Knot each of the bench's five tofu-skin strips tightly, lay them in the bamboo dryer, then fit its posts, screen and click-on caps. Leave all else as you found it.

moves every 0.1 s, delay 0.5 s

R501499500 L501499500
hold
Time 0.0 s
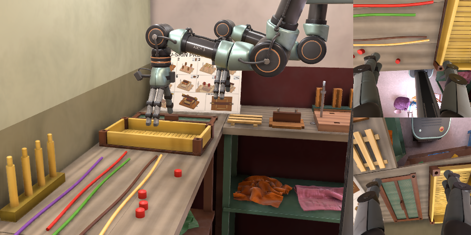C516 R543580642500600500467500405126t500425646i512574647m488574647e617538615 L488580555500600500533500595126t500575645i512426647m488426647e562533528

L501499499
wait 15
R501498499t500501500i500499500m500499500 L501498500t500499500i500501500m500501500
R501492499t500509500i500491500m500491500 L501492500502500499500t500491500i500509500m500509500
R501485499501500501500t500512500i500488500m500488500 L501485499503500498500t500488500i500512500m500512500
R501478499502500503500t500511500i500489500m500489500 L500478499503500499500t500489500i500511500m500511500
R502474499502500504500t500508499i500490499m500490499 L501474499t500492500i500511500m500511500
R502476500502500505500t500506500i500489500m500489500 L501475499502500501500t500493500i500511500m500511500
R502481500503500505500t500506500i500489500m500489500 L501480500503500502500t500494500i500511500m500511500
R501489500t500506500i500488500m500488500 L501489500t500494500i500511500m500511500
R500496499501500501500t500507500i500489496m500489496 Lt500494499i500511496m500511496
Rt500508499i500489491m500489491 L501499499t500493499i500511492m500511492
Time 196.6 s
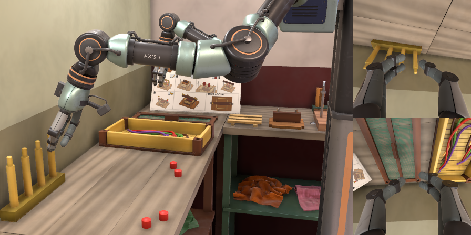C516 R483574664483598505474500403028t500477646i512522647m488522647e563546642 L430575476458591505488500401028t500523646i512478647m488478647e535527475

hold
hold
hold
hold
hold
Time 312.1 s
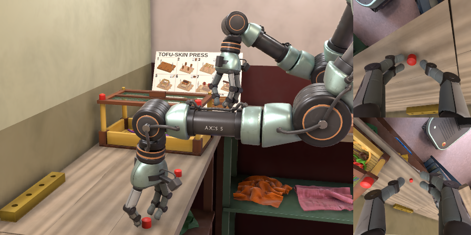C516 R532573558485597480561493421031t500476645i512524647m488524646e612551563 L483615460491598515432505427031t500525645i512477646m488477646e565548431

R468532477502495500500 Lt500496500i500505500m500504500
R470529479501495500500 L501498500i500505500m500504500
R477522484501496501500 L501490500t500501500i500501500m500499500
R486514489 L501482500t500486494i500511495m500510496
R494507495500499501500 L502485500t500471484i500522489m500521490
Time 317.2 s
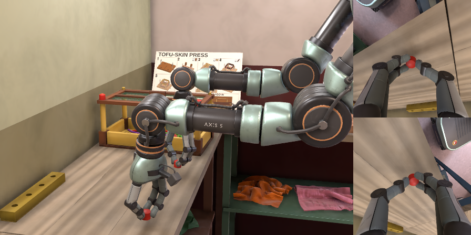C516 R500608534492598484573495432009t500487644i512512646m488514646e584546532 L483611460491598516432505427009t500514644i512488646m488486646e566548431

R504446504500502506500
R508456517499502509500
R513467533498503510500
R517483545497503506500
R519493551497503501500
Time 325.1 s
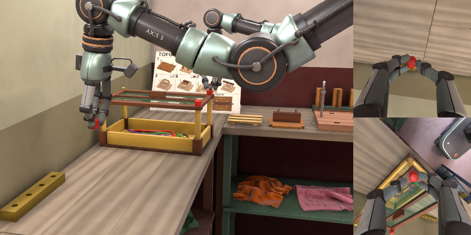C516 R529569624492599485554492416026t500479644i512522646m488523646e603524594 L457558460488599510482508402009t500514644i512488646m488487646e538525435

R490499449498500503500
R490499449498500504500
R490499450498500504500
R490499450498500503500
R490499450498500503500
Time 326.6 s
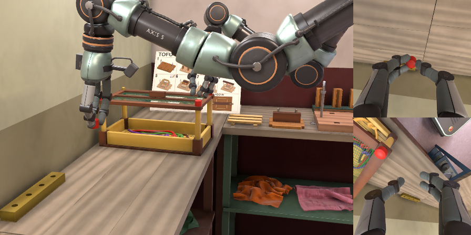C516 R515564558477594477555493417032t500475645i512524646m488524646e598547561 L457558460487599510482508402009t500514644i512488646m488487646e538525435

R498499486
hold
R501499500
hold
hold
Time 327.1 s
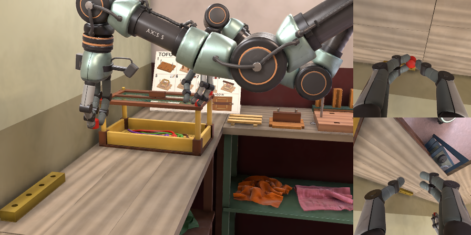C516 R510564533471592473555494417032t500475645i512524646m488524646e593551533 L457558459487599511482508402009t500514644i512488646m488487646e538525435

hold
R501499500
R501500501
hold
hold
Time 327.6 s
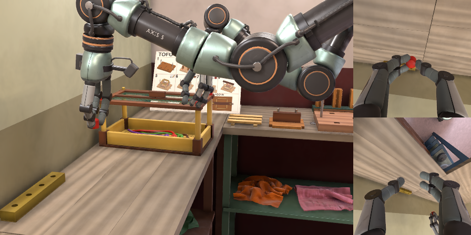C516 R509564530470592473555494417032t500475645i512524646m488524646e593551529 L457558460487599511482508402009t500514644i512488646m488487646e538525435

hold
B502498498
B506493492
R501499501 B513486483
B521478473
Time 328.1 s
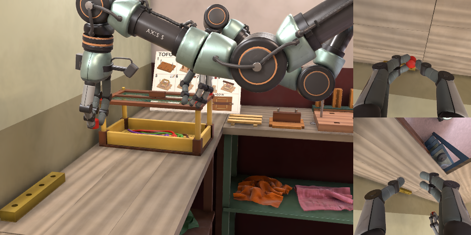C516 R509564530470592473556494417032t500475645i512524646m488524646e593551529 L457558459487599511482508402009t500514644i512488646m488487646e538525435

B529470464
B534463456
B538458450
B541455446
B544452443
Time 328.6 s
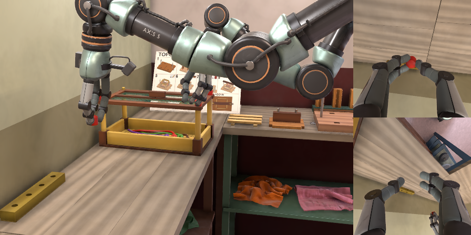C516 R509563537469592475553495415032t500475645i512524646m488524646e593551533 L454558468488599512478509403009t500514644i512488646m488487646e535525440

B545450440
B546448438
B545449439
B543451442
B541454446
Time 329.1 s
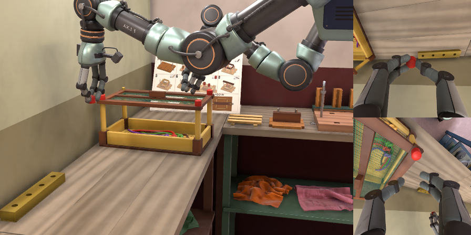C516 R508564584465592480537494407032t500475645i512524646m488524646e591551562 L443558526490599513462508408009t500514644i512488646m488487646e519524480

B538459451
B533465457
B526472465
B520478473
B514486482
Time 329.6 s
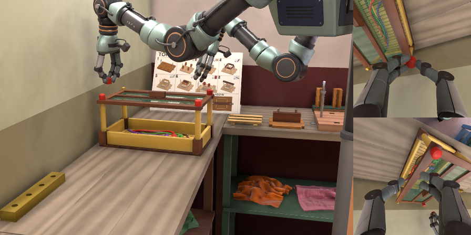C516 R520564640462592488516494401032t500475645i512524646m488524646e596551600 L443558598493599515442508419009t500514644i512488646m488487646e508525536

B506494492
hold
hold
L500498497501500500500
hold
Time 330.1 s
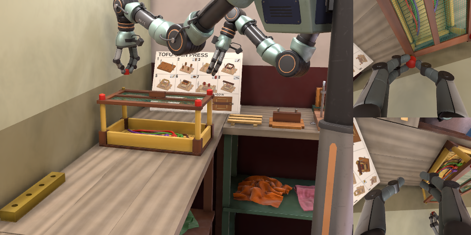C516 R534564673460591493502494400032t500475645i512524646m488524646e604551625 L452558642495599515432508427009t500514644i512488646m488487646e507525575

Lt500476488i500524487m500521490
hold
L501499499
hold
hold
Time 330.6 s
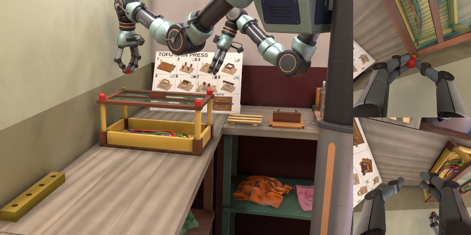C516 R535563673460592494502494400032t500475645i512524646m488524646e605551627 L452558642495599516431509428009t500514644i512488646m488487646e507525578

hold
L495506502
L489513505
L488515506500499500500
L490513504
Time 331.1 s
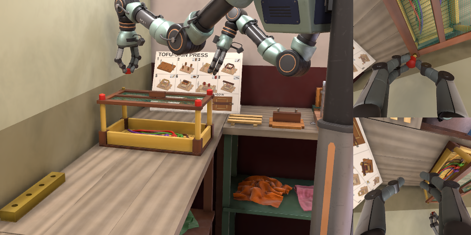C516 R535564674460592494502494400032t500475645i512524646m488524646e605551627 L453558643495599516431508428010t500514644i512488646m488487646e507525578

L494507502
hold
hold
hold
hold
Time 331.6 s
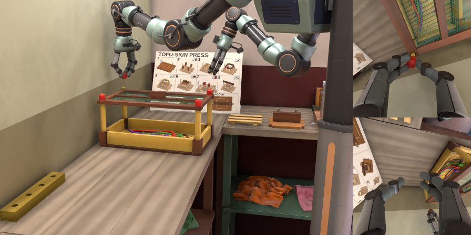C516 R535564674460592494502494400032t500475645i512524646m488524646e605551627 L448563645495599516432508427010t500514644i512488646m488487646e505522578

L501499499
hold
hold
hold
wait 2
L502498500
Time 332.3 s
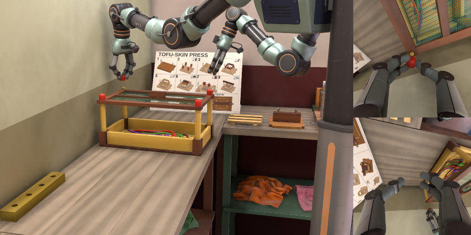C516 R535564674460592494502494400032t500475645i512524646m488524646e605551627 L447565645495599516432508427010t500514644i512488646m488487646e504521579

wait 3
L501505499
L501512500
L501515500
L501513500
L502512499
L502511499
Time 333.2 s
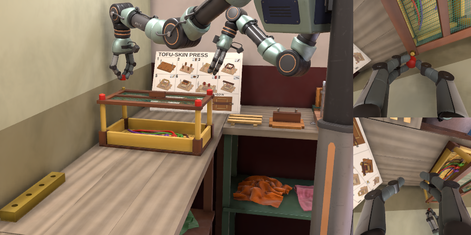C516 R535564674460592494502494400032t500475645i512524646m488524646e605551627 L447564646495599516432508427010t500514644i512488646m488487646e504521579

L501509499
L501508499
L501505499
Lt500473485i500526486m500523488
Lt500469482i500528484m500526487
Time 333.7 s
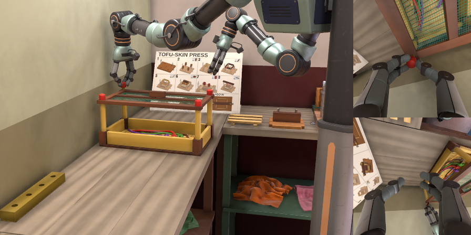C516 R535564674460592494502494400032t500475645i512524646m488524646e605551627 L447572646495599516432508427009t500514644i512488646m488487646e505522579

Lt500466478i500531481m500529484
L501505498t500466479
L501510498t500467479
L501516497
L501520496
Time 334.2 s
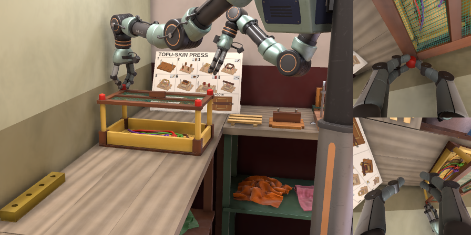C516 R535564673460592494502494400032t500475645i512524646m488524646e605551627 L447574646495599516432508427009t500514644i512488646m488487645e505522578

L502524495t500466477i500529484m500528485
L501525496
L501524496
L501519497
L502513497
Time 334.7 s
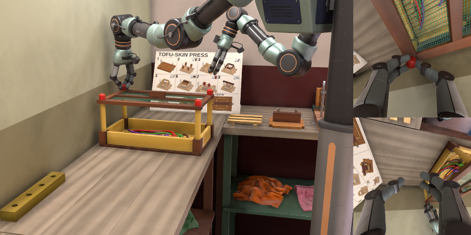C516 R535563673460591494502494400032t500475645i512524646m488524646e605551627 L447574646494598517432509427009t500513643i512488646m488487645e505522578

L502507498
L501503498
L501502497
L502502497
hold
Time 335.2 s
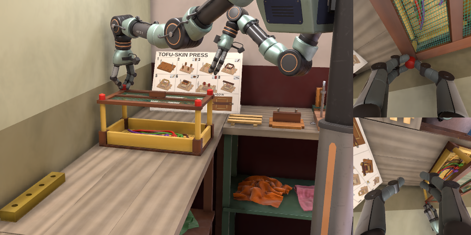C516 R535564673460591494502494400032t500475645i512524646m488524646e605551628 L447575646494598518432509427008t500512642i512487646m488485645e504521578

hold
hold
R506503494 Lt500475486i500524489m500523490
R512507488 Lt500491496i500509497m500508497
R518510481 Lt500501500i500499500m500499500
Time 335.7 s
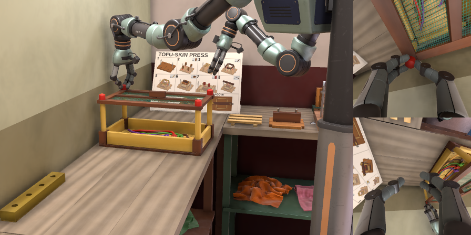C516 R535564674460592494502494400032t500475645i512524646m488524646e605551627 L447574646495599516432509427009t500512642i512487646m488485646e505522578

R520512478499500501500 L501501498t500502500i500498500m500498500
R518511480 L501494498t500502500i500497500m500497500
R515510485 L501484499t500503500i500496500m500496500
R509505492 L501473500t500508501i500491500m500494500
L502468498t500508502
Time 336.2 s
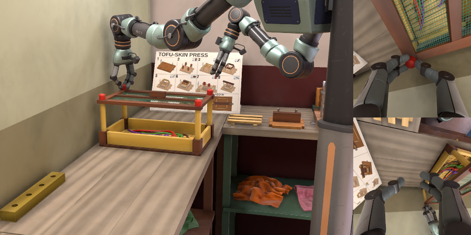C516 R538566671460592494502494400032t500475645i512524646m488524646e607552625 L447574646495599516432509427010t500513643i512487646m488485646e505522578

R501499499 L509471491i500495501
L516476483501500501500t500503501
L521480479502500501500t500502501
L521480479502500501500
L517483483501500501500
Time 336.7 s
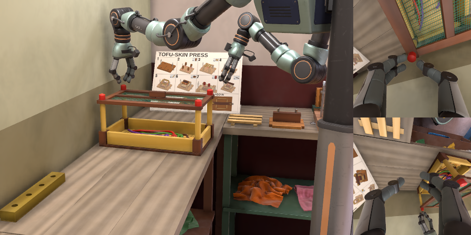C516 R545570663459591493501493400032t500475645i512524646m488524646e615556615 L447567646495599516432508427023t500520644i512479646m488479646e504521579

L512488488501500501500
L507493494
hold
hold
L500499499
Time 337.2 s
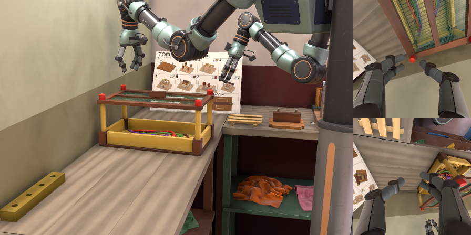C516 R545570663459591493502493400032t500475645i512524646m488524646e615556615 L456555637493598519432509427031t500525646i512476647m488477646e510530575

hold
hold
hold
L501499499
hold
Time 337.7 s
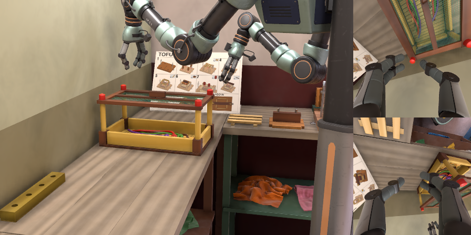C516 R545570663460591493502493400032t500475645i512524646m488524646e615556615 L458553635492598519432509427031t500525646i512476647m488477646e512532573

hold
hold
hold
hold
hold
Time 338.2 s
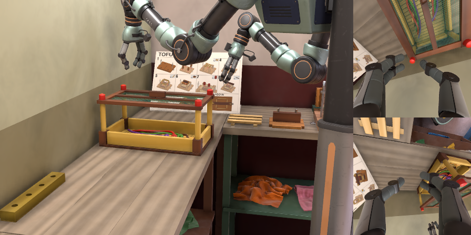C516 R545570663460591493502493400032t500475645i512524646m488524646e615556615 L458553635492598519432509427031t500525646i512476647m488477646e512532573

hold
hold
hold
hold
hold
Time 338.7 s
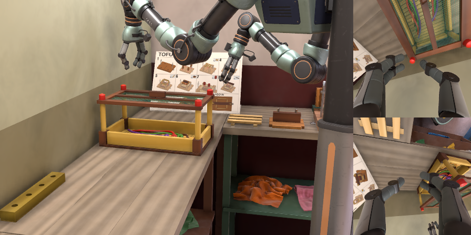C516 R545570663460591493502493400032t500475645i512524646m488524646e615556615 L458553635492598519432509427031t500525646i512476647m488477646e512532573

done
